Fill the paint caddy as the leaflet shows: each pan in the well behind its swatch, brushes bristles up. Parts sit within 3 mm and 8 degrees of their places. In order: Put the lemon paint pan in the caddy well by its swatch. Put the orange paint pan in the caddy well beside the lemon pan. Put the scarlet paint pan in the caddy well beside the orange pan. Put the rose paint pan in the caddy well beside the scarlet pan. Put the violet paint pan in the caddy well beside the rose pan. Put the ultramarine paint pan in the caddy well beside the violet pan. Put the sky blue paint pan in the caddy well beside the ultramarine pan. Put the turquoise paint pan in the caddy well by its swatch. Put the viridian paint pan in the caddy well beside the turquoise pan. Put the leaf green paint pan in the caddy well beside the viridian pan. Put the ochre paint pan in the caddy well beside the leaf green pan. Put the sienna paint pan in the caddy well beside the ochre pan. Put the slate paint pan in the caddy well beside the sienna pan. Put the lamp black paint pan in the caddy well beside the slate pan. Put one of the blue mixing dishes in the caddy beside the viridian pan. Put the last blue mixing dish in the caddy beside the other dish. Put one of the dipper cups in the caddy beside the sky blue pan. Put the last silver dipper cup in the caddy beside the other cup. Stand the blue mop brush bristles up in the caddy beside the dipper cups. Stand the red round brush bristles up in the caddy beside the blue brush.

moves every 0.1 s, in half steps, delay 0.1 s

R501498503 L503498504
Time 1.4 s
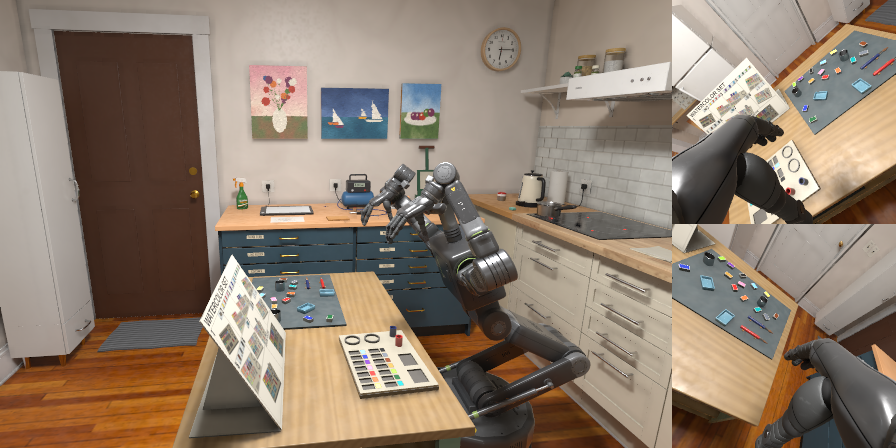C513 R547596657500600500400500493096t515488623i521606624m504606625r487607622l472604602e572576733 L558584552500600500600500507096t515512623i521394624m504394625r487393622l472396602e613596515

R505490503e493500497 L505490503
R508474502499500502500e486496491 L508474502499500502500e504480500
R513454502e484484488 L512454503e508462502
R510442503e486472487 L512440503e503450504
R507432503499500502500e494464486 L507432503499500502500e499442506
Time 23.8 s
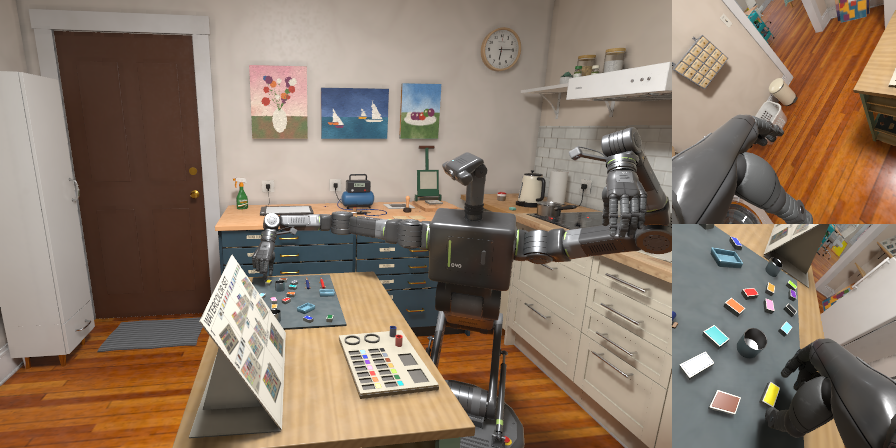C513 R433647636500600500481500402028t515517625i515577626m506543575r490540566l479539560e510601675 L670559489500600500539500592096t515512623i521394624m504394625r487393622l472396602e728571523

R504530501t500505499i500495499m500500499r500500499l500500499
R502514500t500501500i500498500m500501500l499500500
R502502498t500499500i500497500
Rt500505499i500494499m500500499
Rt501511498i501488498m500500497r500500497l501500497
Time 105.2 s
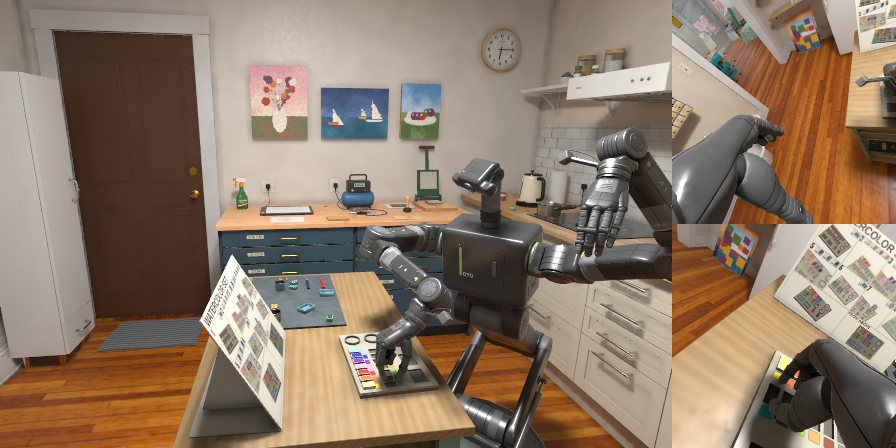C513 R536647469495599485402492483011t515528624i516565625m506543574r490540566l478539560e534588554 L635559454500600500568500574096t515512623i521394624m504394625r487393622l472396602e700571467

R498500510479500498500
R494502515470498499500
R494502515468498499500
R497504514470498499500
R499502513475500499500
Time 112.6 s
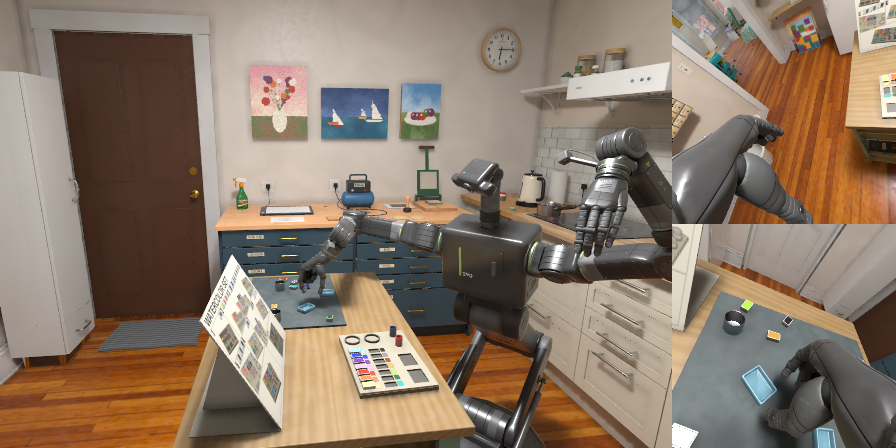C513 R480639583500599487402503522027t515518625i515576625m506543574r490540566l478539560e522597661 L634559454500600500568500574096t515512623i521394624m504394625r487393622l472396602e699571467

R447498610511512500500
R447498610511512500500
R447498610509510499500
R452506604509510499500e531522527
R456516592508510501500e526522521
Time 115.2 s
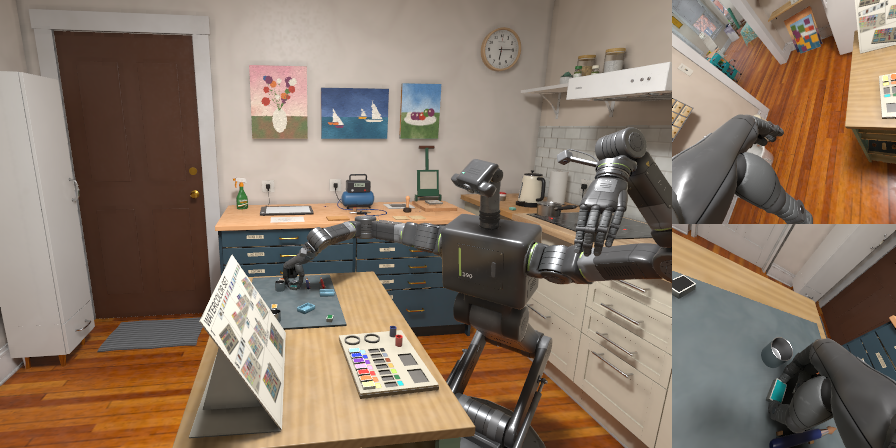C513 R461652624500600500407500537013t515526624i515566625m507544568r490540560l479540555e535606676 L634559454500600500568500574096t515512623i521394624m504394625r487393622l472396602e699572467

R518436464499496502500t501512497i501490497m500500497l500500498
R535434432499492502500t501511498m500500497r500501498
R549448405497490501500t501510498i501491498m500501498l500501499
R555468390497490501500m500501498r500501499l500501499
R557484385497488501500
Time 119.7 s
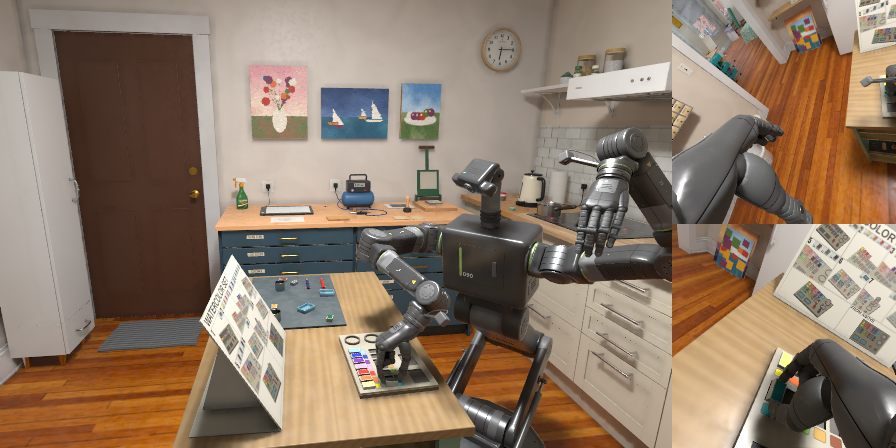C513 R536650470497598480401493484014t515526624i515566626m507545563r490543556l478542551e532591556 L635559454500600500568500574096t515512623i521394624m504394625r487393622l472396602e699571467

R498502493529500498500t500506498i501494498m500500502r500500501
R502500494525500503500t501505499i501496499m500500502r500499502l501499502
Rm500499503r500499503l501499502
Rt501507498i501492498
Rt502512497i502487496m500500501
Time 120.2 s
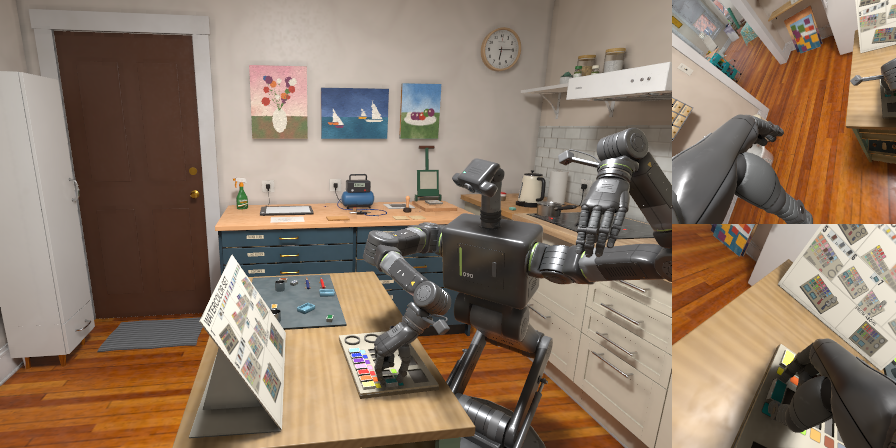C513 R536650469500600495401500484015t515526624i515567625m507544565r490542558l478541553e537592551 L635559454500600500568500574096t515512623i521394624m504394625r487393622l472396602e699571467

Rt501513497i502486496m500501499r500501498l500500499
Rt501506499i501494499m500500499r500500499l500500499
Rt500500501i500501500m500499500r500499500l501500500
R499496504t500499500i500502500m500499501r500499501l500500501
Rt500498500i500502500r500500501
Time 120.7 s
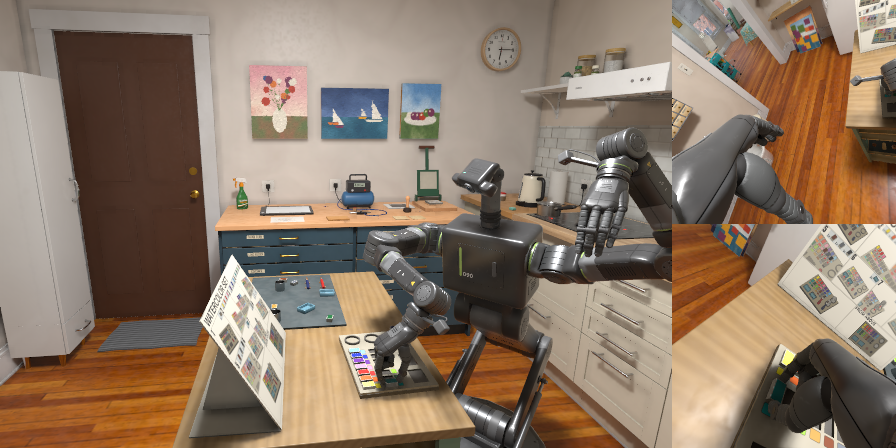C513 R536650469500600495401500484015t515526624i515567625m507544565r490542558l479541553e537592551 L635559454500600500568500574096t515512623i521394624m504394625r487393622l472396602e699571467

Rt500497500i500502500
Rt500497500i500503500
R499496502t500491500i500507500m500500503r500500502l500500502
R499492502t500493500m500500505r500500503l501498503
R498478506500498500500m500500506r500500503
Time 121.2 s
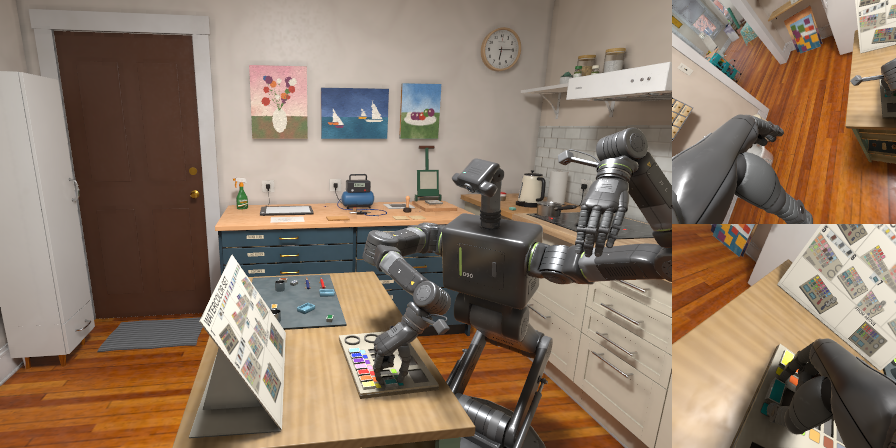C513 R535650469500600495401500484021t515521625i515572625m507543567r490542560l478541554e536592551 L635559454500600500568500574096t515512623i521394624m504394625r487393622l472396602e699571467

R494456515500496500500t500499500l501499503e491470514
R486444537500486500500m499500503r500500502
R472446567500474500500r500500502l500500502
R461460592502464501500l500500502
R455476603502460501500r500499502
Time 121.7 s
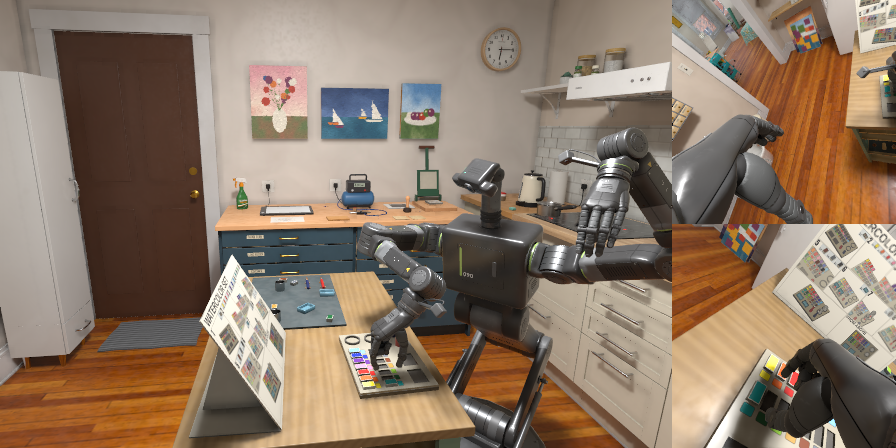C513 R533642475500600495403499476028t515517625i515576625m506543574r490541564l479539558e530585558 L635559454500600500568500574096t515512623i521394624m504394625r487393622l472396602e699571467

R456490603503458499500e425490623
R457496601503458499500e437494626
R457498601502460501500e446502629
R456498603502460501500e455510635
R458500604502458501500e467512637
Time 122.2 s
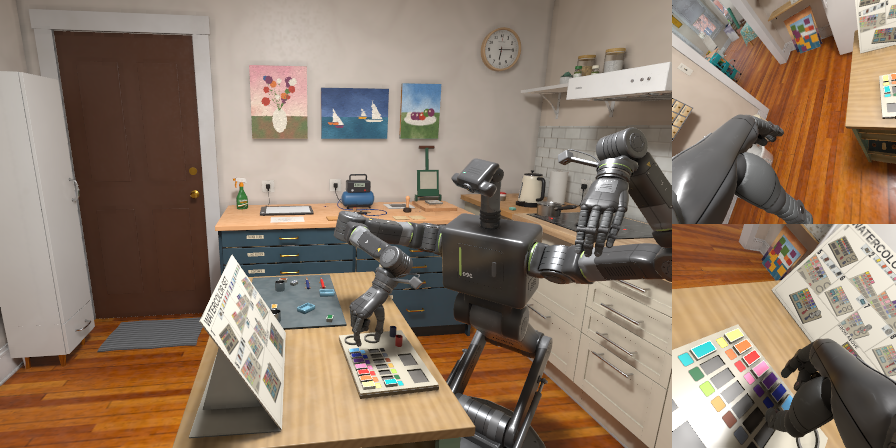C513 R522638498501600496416499445028t515517625i515576625m506543574r490540566l479539560e513583588 L635559454500600500568500574096t515512623i521394624m504394625r487393622l472396602e700571467

R456498603502458501500
R456496603502458501500
R456500603503460499500
R457498601503458499500
R457498601502458501500
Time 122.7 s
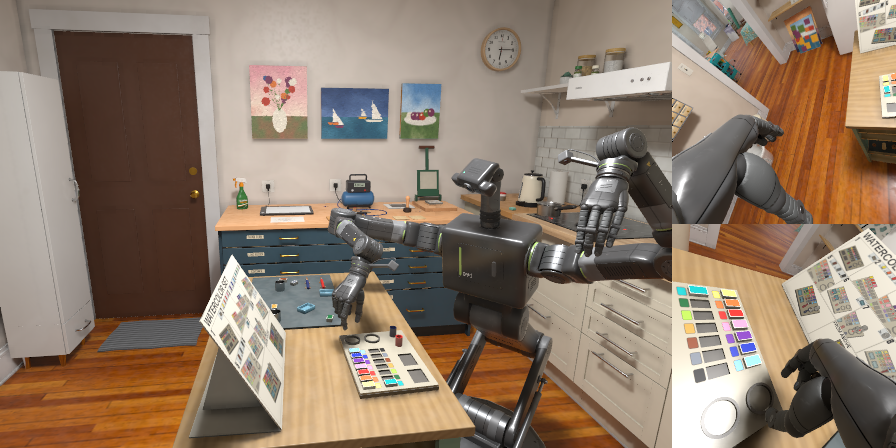C513 R512639523501600498440499420028t515517625i515576625m506543574r490540566l479539560e508587621 L635559454500600500568500574096t515512623i521394624m504394625r487393622l472396602e700571467

R456500603502458501500
R456500603500458500500
R458506599500460500500
R460518594502462501500
R470534574502468501500
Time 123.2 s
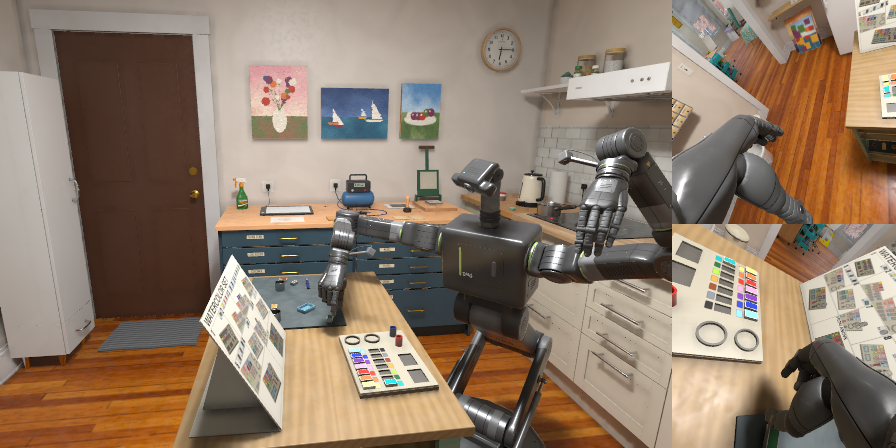C513 R501639549501600499472499404028t515517625i515576625m506543574r490540566l479539560e516596652 L634559454500600500568500574096t515512623i521394624m504394625r487393622l472396602e700571467

R480542546502480501500
R491534522500490500500
R497518507
R501504503
hold
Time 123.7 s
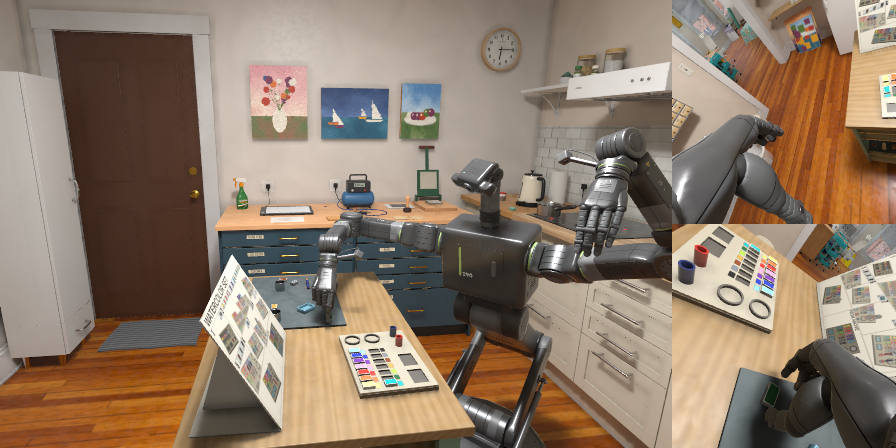C513 R497647557501600500484500401028t515517625i515576625m506543574r490540566l479539560e519598656 L634559454500600500568500574096t515512623i521394624m504394625r487393622l472396602e699571467

hold
hold
hold
R503496499
hold
hold
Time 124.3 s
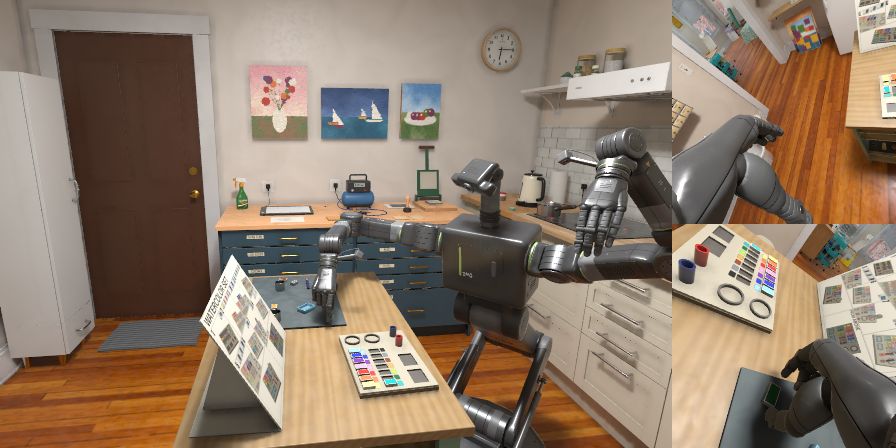C513 R497647557501600500484500401028t515517625i515576625m506543574r490540566l479539560e519598656 L634559454500600500568500574096t515512623i521394624m504394625r487393622l472396602e699571467

R502498501
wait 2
R501516503501500503500t500506500i500495500
R501532503t500511500i500489500
R501532503t500505500i500497500
R499516502i500499500
Rt500503500i500497500
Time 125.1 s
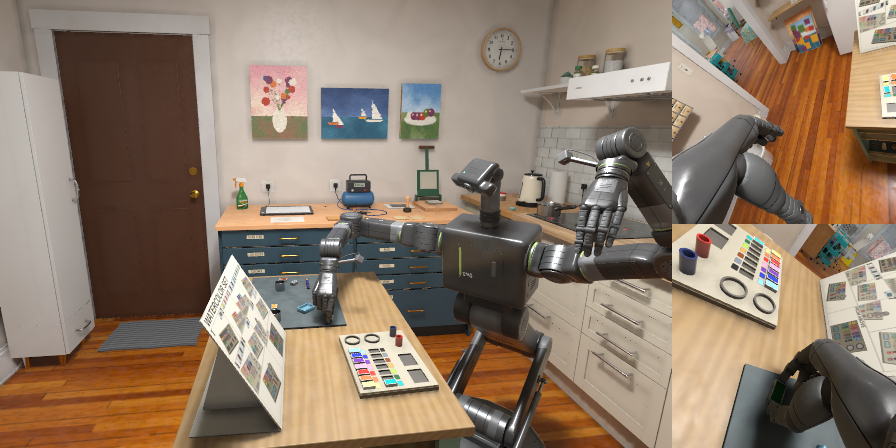C513 R497651557500600500484500401016t515525625i516569625m506543574r490540566l479539560e519599656 L634559454500600500568500574096t515512623i521394624m504394625r487393622l472396602e699571467

Rt500505499i500494499
Rt500502500i499498500
Rt500502499i500498499
R502498501t501508498i501493498m500500499r500500499l500500499
R502494501t501513497i502487497m500500497r500500497l500500497
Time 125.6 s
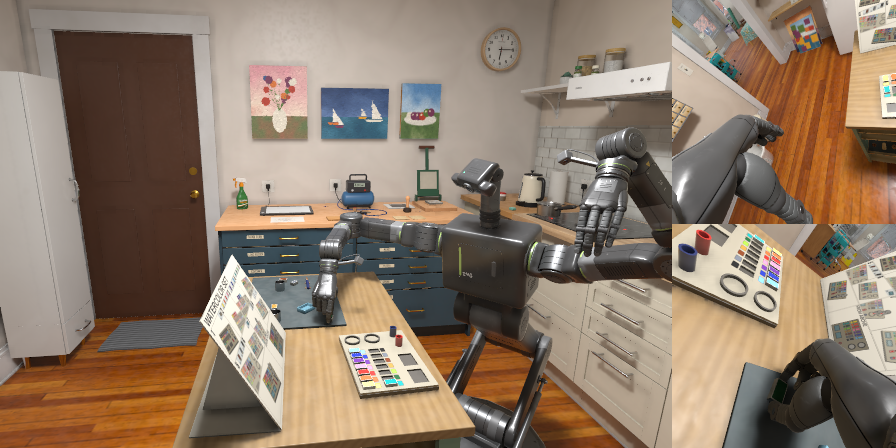C513 R497652557499600500484500401015t515525624i515569625m506543574r490540566l479539560e519599656 L634559454500600500568500574096t515512623i521394624m504394625r487393622l472396602e699571467

R507474494500502500500t501515497i502486497l501500497
R511448483498508499500m500500497r500500497
R521434457496518499500m500500497r500500497l501501497e484478470
R533438431496530499500t501513496m500500497e474470450
R542456413496538500500t501512497i501488497m500500497r500500497e467466430
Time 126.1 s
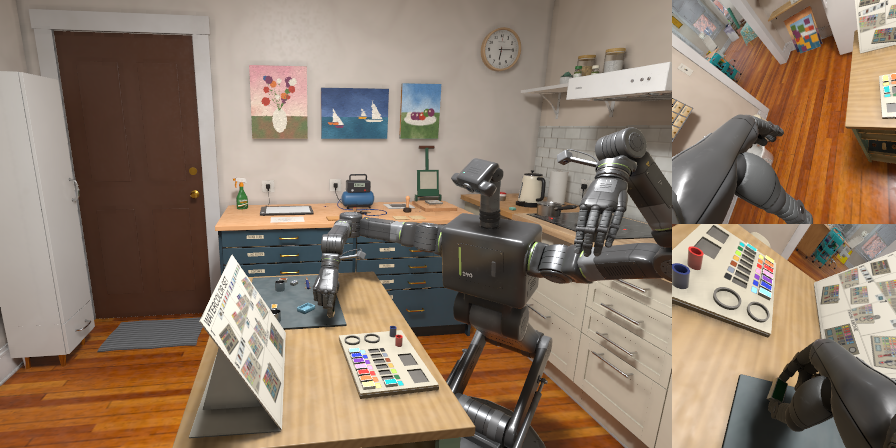C513 R499645554500600499479499402013t515527624i516567625m506543570r490540562l479539556e518597654 L634559454500600500568500574096t515512623i521394624m504394625r487393622l472396602e699571467

R544474408496540500500t501511497m500500497r500500497l500500498
R545488406494542500500i501489497m500500497l500500498
R545492406493542497500m501500497r500501498l500500498
R546498406493542497500r499501498l500501498
R545496406494542500500m500501498
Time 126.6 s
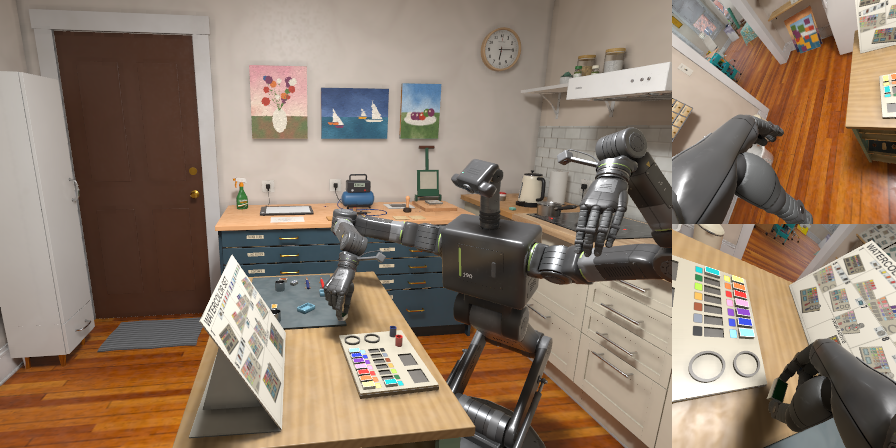C513 R508639532500600495450496414013t515527624i516567625m506543565r491540558l479540553e510590634 L634559454500600500568500574096t515512623i521394624m504394625r487393622l472396602e699571467

R545498406494542500500e493478367
R545496406494542500500i501488497m500501499r500502499l500501499e503480362
R546498408494542500500e513482366
R546498408494542500500e524486364
R544498408492542499500e535490363
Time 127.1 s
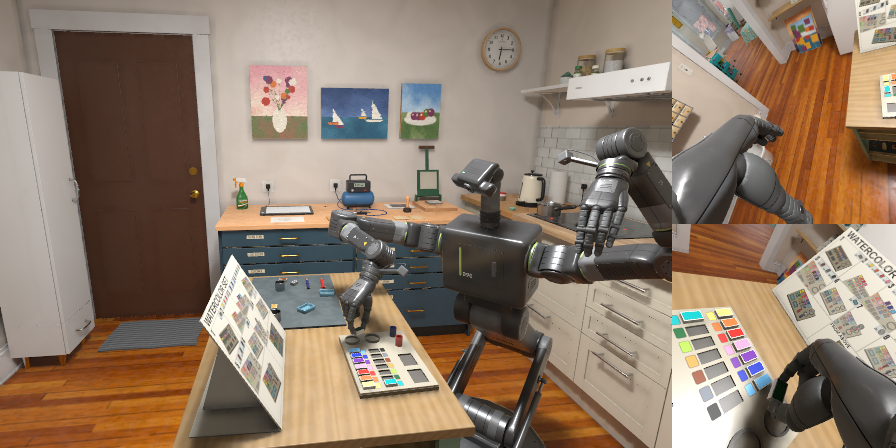C513 R519639509499600491424493436014t515527624i515567625m507544563r490543556l478542551e509586604 L635559454500600500568500574096t515512623i521394624m504394625r487393622l472396602e699571467

R544498408493542497500
R544500408494542498500
R544502408494540500500
R542514413494538500500e568514384
R538530422494534500500e569522398
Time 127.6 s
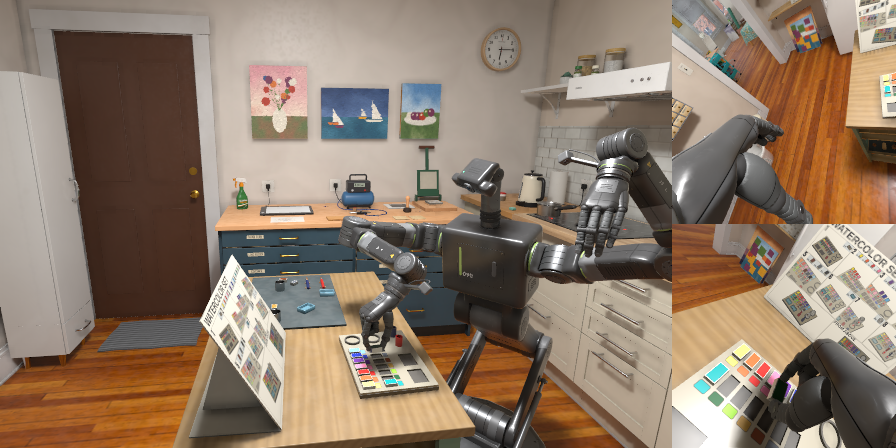C513 R529639486497599487406492466014t515527624i515567625m507544563r490543556l478542551e519585573 L635559454500600500568500574096t515512623i521394624m504394625r487393622l472396602e700571467

R526540448496524500500
R514538473497514501500
R505526493
hold
R499500502
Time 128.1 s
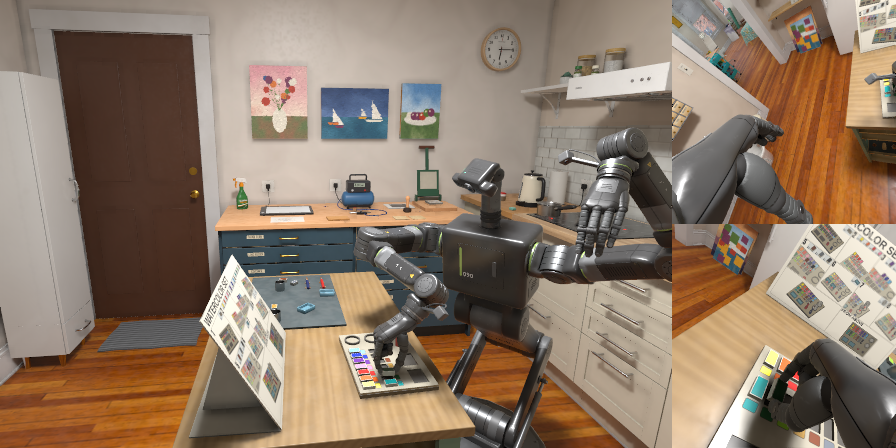C513 R535647474494599485402492483014t515527624i515567625m507544563r490543556l478542551e530591558 L635559454500600500568500574096t515512623i521394624m504394625r487393622l472396602e699571467

hold
hold
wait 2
R498498506
hold
hold
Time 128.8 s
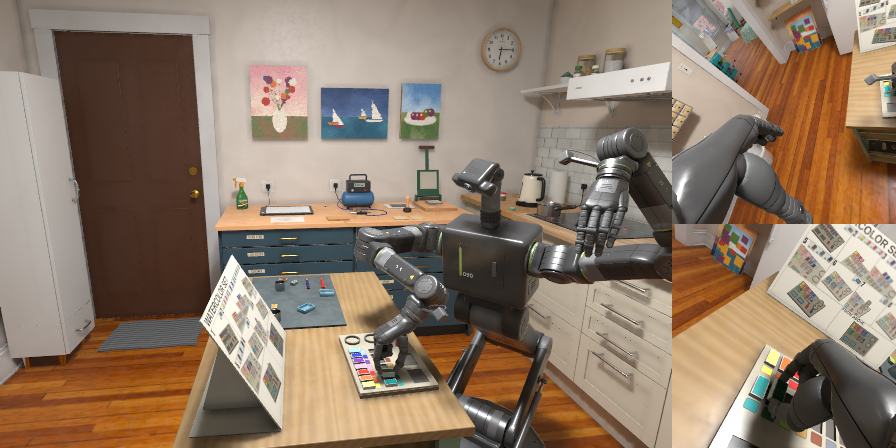C513 R535648475494599485402492483014t515527624i515567625m507544563r490543556l478542551e530591558 L635559454500600500568500574096t515512623i521394624m504394625r487393622l472396602e700571467

hold
R500502504496500499500
R502506505493498497500
R502508505
R500506504
R502504505
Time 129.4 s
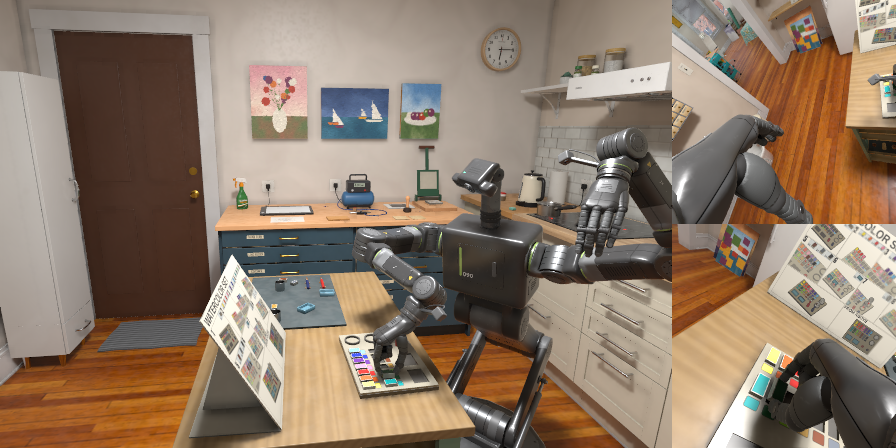C513 R535649475496598482402492483014t515527624i515567625m507544563r490543556l478542551e528592559 L635559454500600500568500574096t515512623i521394624m504394625r487393622l472396602e700571467

R502502507501500498500
R500500506501500492500
R497500503504500484500
R496502499517502489500
R498502493529502498500
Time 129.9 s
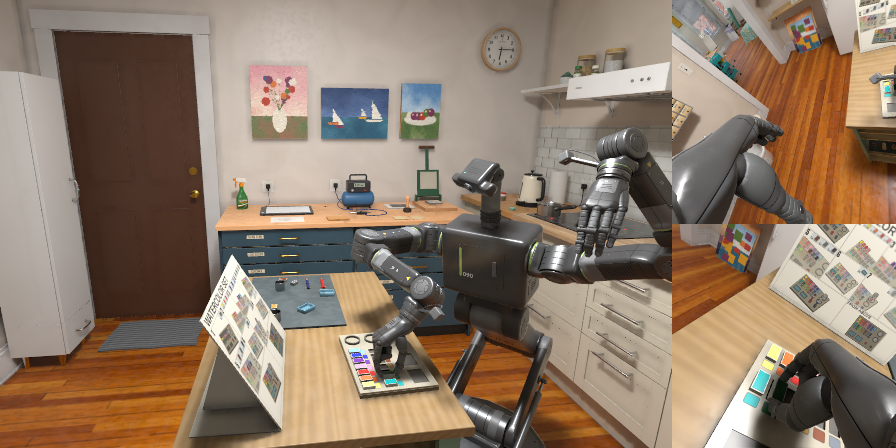C513 R535650476500599483402497482014t515527624i515567625m507544563r490543556l478542551e527593560 L635559454500600500568500574096t515512623i521394624m504394625r487393622l472396602e700571467

R502500494525500503500
hold
hold
hold
hold
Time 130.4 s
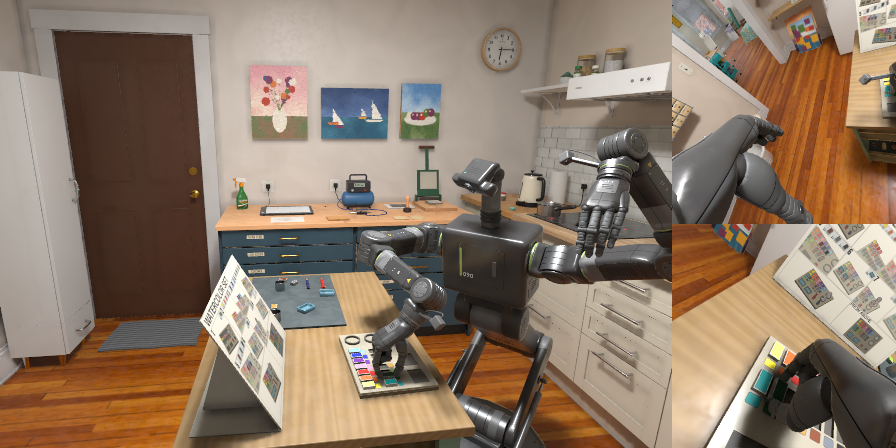C513 R535650475501600497402500483014t515527624i515567625m507544563r490543556l478542551e532593555 L635559454500600500568500574096t515512623i521394624m504394625r487393622l472396602e699571467

Rt500506499i501494499
R499496502t500501500i500499500
Rt500499500i500501500
Rt500498500i500502500
Rt500498500i500502500
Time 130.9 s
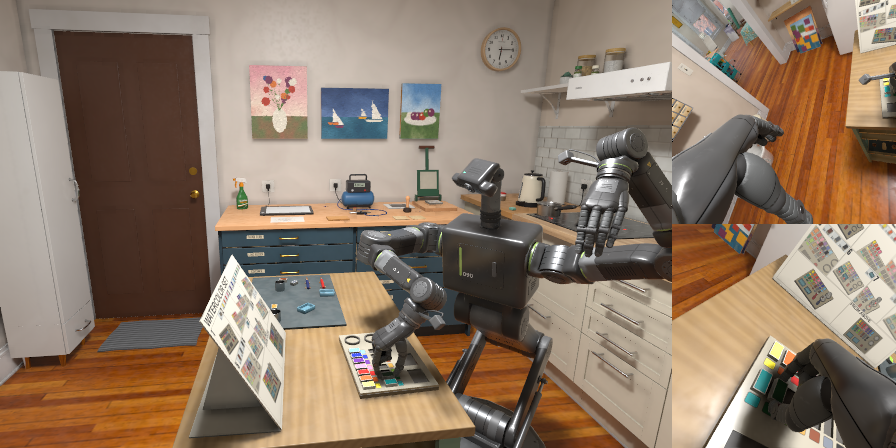C513 R535650475501600497402500483015t515526625i515568626m507544563r490543556l478542551e532593556 L635559454500600500568500574096t515512623i521394624m504394625r487393622l472396602e700571467

Rt500497500i500503500
R501494503t500492500i500507500m500499504r500499504l500499503
R499486504i500506500m500500506
R494466511m500500506r500498507l501498506e499476504
R483448523500502500500m499500506l500499503
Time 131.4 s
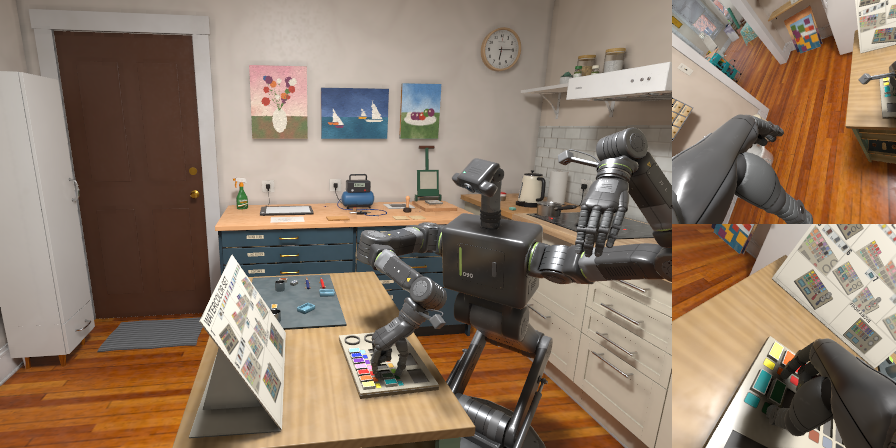C513 R535649475501600497402500483026t515519625i515575626m507544566r490542559l478541553e532592556 L635559454500600500568500574096t515512623i521394624m504394625r487393622l472396602e700571467

R464442550500506500500m499500505r500501503
R443452577503508499500m500500504r500500502l500500502
R428470594503510499500r500500502
R424486599502510501500r500499503e443486587
R423496601500512500500m500500501r500499501l500500502
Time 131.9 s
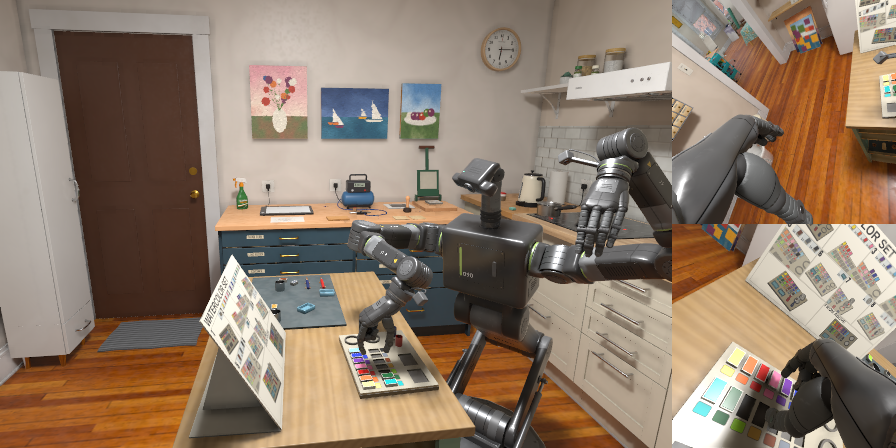C513 R525639487501600498401501487028t515517624i515576626m506544573r490541564l478539557e523586567 L635559454500600500568500574096t515512623i521394624m504394625r487393622l472396602e700571467

R422498603502512501500r500499501
R423498601503510499500l501500501
R422498599503510499500e466500596
R416498596500510500500e472498596
R413498593502510501500
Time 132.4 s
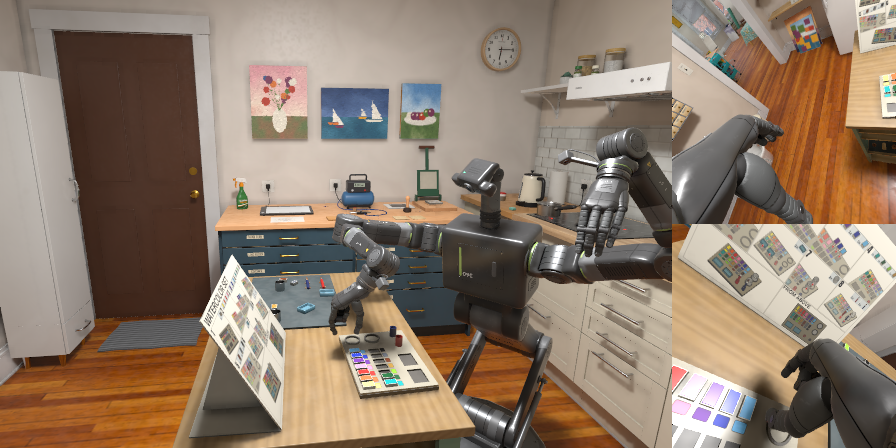C513 R507639511501600498400501496028t515517624i515576626m506544574r490540566l479539559e512585590 L635559454500600500568500574096t515512623i521394624m504394625r487393622l472396602e700571467

R409500592502510501500
R407498587502510501500
R403498581500510500500
R398498577500508500500e497506565
R394498571502508501500e499506558
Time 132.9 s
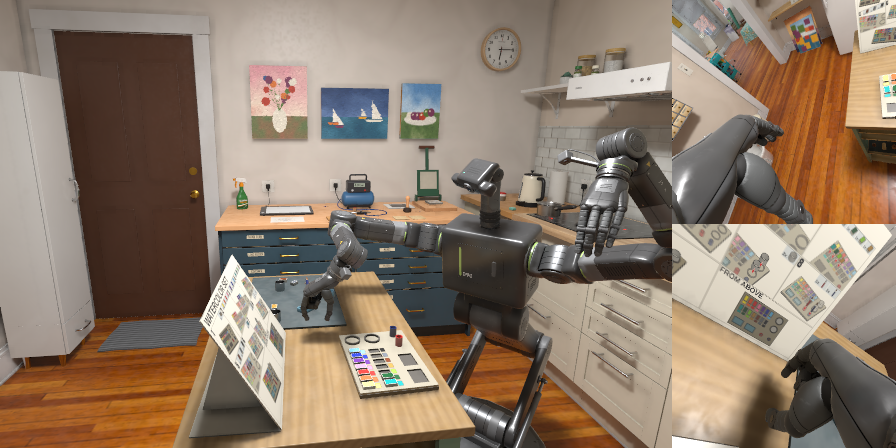C513 R485639531500600499400500504028t515517624i515576626m506544574r490540566l479540559e508587611 L634559454500600500568500574096t515512623i521394624m504394625r487393622l472396602e700571467

R391498568502508501500e501504543
R391498561502508501500e500508528
R389498556500508500500e501506520
R388498552499506502500
R388500552499506502500
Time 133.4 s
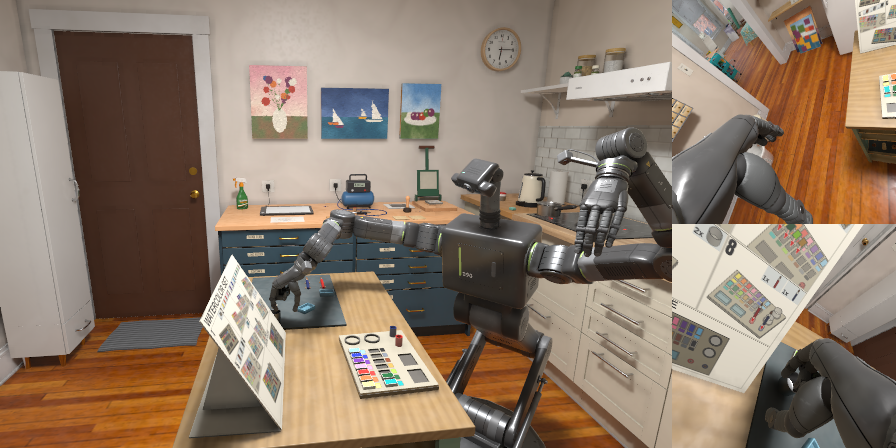C513 R459639546501600500401501510028t515517624i515576626m506544574r490540566l479540559e508589620 L634559454500600500568500574096t515512623i521394624m504394625r487393622l472396602e699571467

R394512547501506503500
R403524542499506502500
R434538528
R464538516499502502500
R490526505
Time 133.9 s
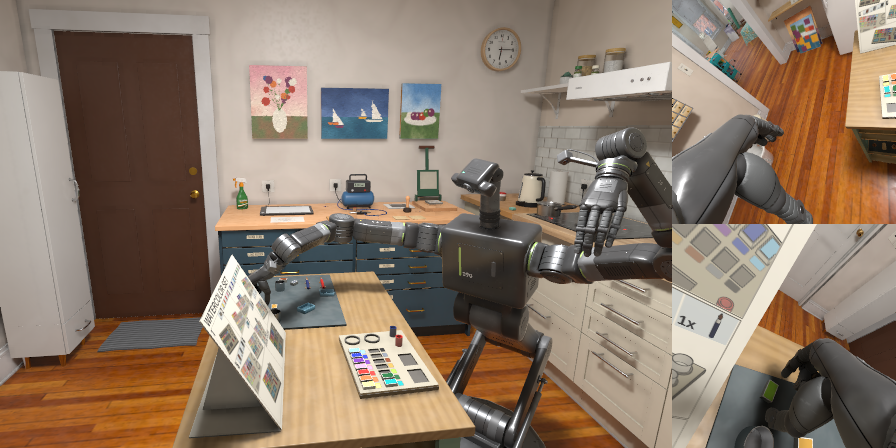C513 R436643557501600500401501515028t515517624i515576626m506544574r490540566l479540559e507593618 L634559454500600500568500574096t515512623i521394624m504394625r487393622l472396602e700571467

hold
hold
hold
hold
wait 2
R503498499
